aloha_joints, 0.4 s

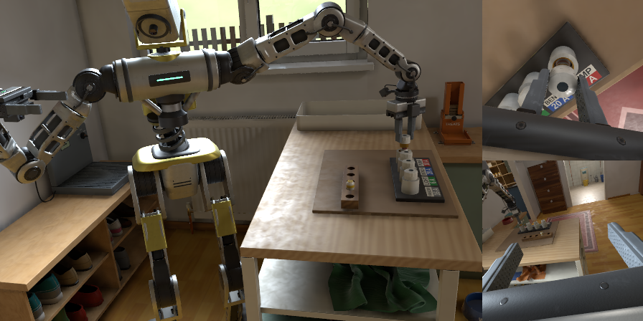R joints 3 45 48 119 -49 88 -33, 314 -299 388, 37 93 -7, 93 -37 -1, 110. L joints -40 127 -53 68 12 50 109, 224 696 110, 0 0 -100, -9 100 0, 34. Torso joints 397. Base. Camera 1417 -118 599, -91 21 -36, 26 96 -9
[-0.706, 2.211, -0.933, 1.186, 0.205, 0.876, 1.900, 0.31, 0.050, 0.785, 0.829, 2.083, -0.852, 1.530, -0.574, 1.00, 0.397, 0.000, 0.000, 0.000]

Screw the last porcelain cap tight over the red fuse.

[-0.732, 2.187, -0.904, 1.177, 0.199, 0.855, 1.898, 0.23, 0.050, 0.784, 0.829, 2.083, -0.852, 1.530, -0.574, 1.00, 0.397, 0.000, 0.000, 0.000]
